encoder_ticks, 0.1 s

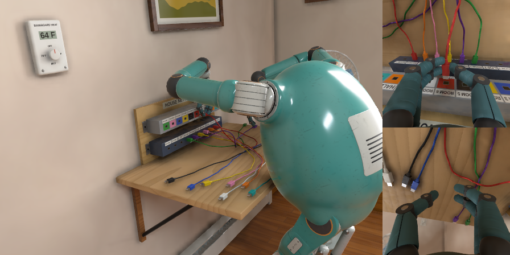R joints 105 76 -89 118 87 -75 27, 462 -245 84, 10 -7 -99, 79 61 4, 29, tips 0 -24 145, 12 23 147, -12 23 147. L joints 109 36 -66 76 87 -91 -14, 574 9 178, 13 -8 -99, -21 97 -11, 8, tips 0 13 145, 12 -10 146, -12 -14 147. Torso joints 432. Base. Camera -639 984 553, 78 -57 -27, -61 -79 -9
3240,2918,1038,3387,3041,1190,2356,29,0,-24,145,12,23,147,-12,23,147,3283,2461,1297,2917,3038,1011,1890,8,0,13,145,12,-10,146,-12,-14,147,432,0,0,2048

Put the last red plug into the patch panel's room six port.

3229,2948,1036,3427,3032,1184,2450,30,0,-24,145,12,23,147,-12,23,147,3283,2461,1297,2918,3038,1011,1891,0,0,-3,138,12,1,142,-12,-1,142,432,0,0,2048
